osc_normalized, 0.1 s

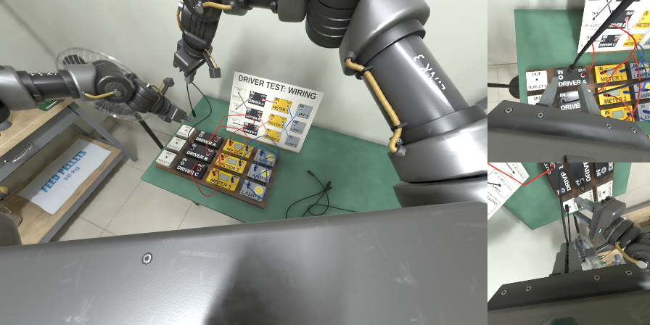R 648 130 388, 31 39 -87, -80 60 -1, 3. L 638 186 223, 39 -38 -84, -70 -71 0, 39. Base. Camera 118 -5 729, 48 -5 -87, -9 -100 0

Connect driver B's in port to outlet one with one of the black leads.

[0.000, 0.000, 0.000, 0.000, 0.000, 0.000, 1.00, 0.028, -0.026, -0.001, 0.001, -0.005, 0.015, 0.46, 0.000, 0.000, 0.000]
